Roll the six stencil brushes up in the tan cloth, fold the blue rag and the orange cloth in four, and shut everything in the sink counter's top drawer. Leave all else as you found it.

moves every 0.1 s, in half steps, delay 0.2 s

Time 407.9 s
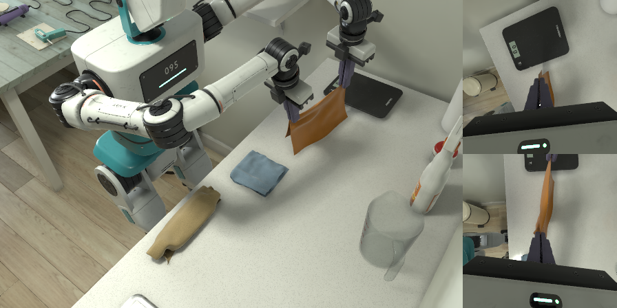C547 R533701468521595524564505424002e458649409 L575701502508599514564506423003e539639563

R491486519506524505500 L513488471506526505500
R491488519506524505500 L512488470506526505500
R489488517505526507500 L512488470506526505500e500484453
R489486517505526507500 L512488470506528505500e497482453
R491488519506524505500 L512486470506528505500e497488453
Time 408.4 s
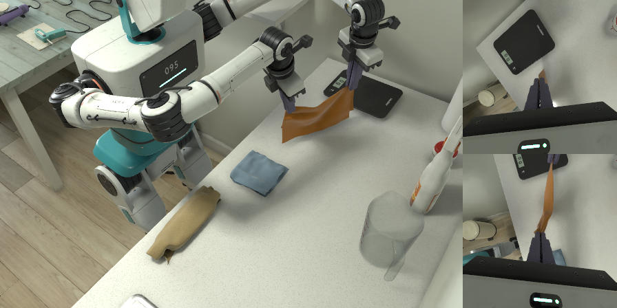C547 R531697473521595524544513411002e458646410 L578697494506598517542513410003e541637551

R491490519506524505500 L513488471507526504500
R491490519506526505500 L510490471507526504500
R494490519507526504500 L507492471507526504500
R497496521509524505500 L505496472509526503500
R499500521510524504500 L503500470510526501500
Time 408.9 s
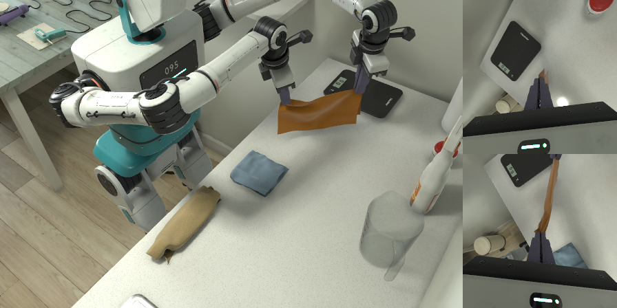C547 R528694478522595524520519404002e458642412 L581694486506597522517521404003e540634538

R502502521511524502500 L500502470511526500500
R504502520511524502500 L499502472511526500500
R502502521511524502500 L499504472510526501500
R502504521510524501500 L499504472510526501500
R504504523510524501500 L496504472510524501500
